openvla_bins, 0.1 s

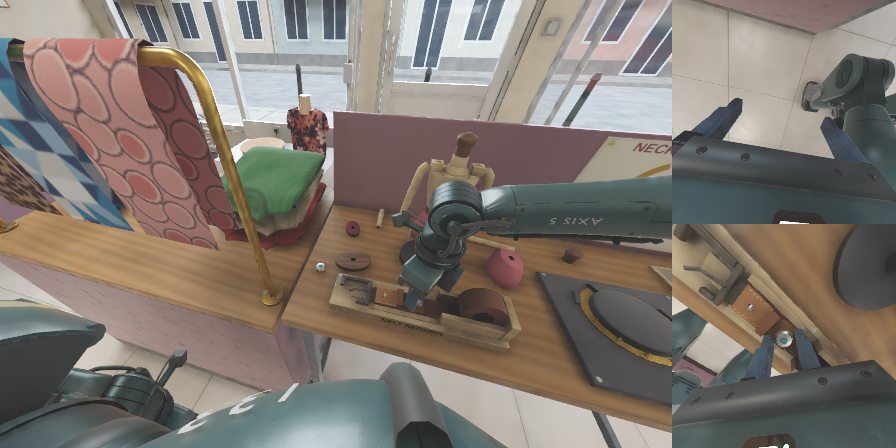R 156 140 432, 0 76 65, 73 -44 52, 31. L -310 416 457, 0 76 64, 97 17 -20, 110. Base. Camera 1221, 0 -76 -65

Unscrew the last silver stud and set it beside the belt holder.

128 128 128 128 160 155 71 128 128 128 128 128 128 255 128 128 128
